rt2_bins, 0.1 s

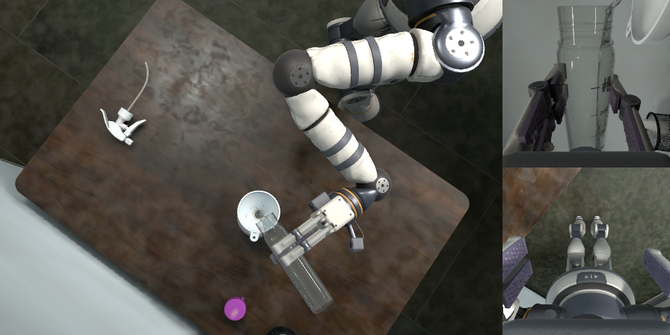R 281 17 343, 0 0 -100, 0 -100 0, 120. L 402 536 229, 88 44 17, 15 8 -99, 44. Camera 464 515 1252, -3 -14 -99, -99 16 0

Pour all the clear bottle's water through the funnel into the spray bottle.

0 128 128 128 128 128 128 0 128 128 128 130 128 128 181
